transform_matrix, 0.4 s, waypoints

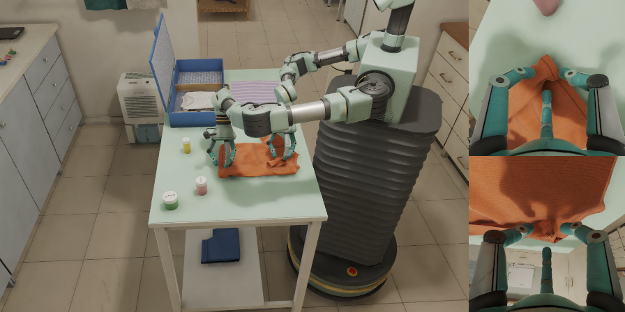R 309 222 884, -18 49 -86, -98 -4 18, 50, tips 0 -33 147, 29 16 146, -29 16 147. L 507 347 880, -20 48 -85, 97 20 -11, 45, tips 0 31 147, 26 -15 147, -26 -15 147. Base. Camera 55 1318 1855, 29 -69 -66, -92 -38 -1
right matrix: -0.058 -0.982 -0.179 0.309 -0.873 -0.037 0.487 0.222 -0.484 0.184 -0.855 0.884; gripper: 0.050; thumb: 0.000 -0.033 0.147; index: 0.029 0.016 0.146; middle: -0.029 0.016 0.147
left matrix: -0.114 0.973 -0.199 0.507 0.852 0.199 0.484 0.347 0.511 -0.115 -0.852 0.880; gripper: 0.045; thumb: 0.000 0.031 0.147; index: 0.026 -0.015 0.147; middle: -0.026 -0.015 0.147
base: 0.000 0.000 0.000

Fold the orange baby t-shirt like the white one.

right matrix: -0.068 -0.997 -0.043 0.360 -0.990 0.062 0.128 0.135 -0.125 0.052 -0.991 0.964; thumb: 0.000 -0.033 0.146; index: 0.029 0.016 0.147; middle: -0.029 0.017 0.147
left matrix: -0.296 0.953 -0.060 0.541 0.945 0.302 0.125 0.266 0.137 -0.019 -0.990 0.963; gripper: 0.046; index: 0.027 -0.016 0.147
